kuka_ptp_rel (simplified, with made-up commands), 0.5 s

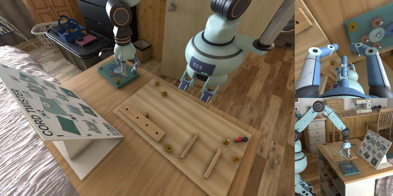R joints 26 30 104 5 39 116, 428 -221 896, 1 -1 -100, -83 -56 0, 35, tips 0 -25 146, 22 12 147, -22 13 147. Torso joints 270. Base. Camera 741 173 1306, -47 -42 -78, -64 76 -2

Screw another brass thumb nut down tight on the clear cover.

PTP_REL {A1 -3.54, A2 -6.33, A3 12.51, A4 0.45, A5 -6.46, A6 -33.10}
GRIP(35.8)
